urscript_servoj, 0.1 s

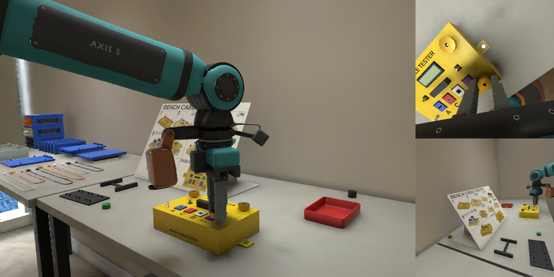R joints 9 -13 119 0 73 -170, 508 -69 75, 0 0 -100, -33 -94 0, 23. Camera 160 -493 281, 61 78 -13, 79 -62 -3
servoj([0.1541, -0.2262, 2.0803, 0.0033, 1.2812, -2.9626])
rq_move(202)

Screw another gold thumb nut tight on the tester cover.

servoj([0.1537, -0.2249, 2.0905, 0.0031, 1.2700, -2.9621])
rq_move(220)
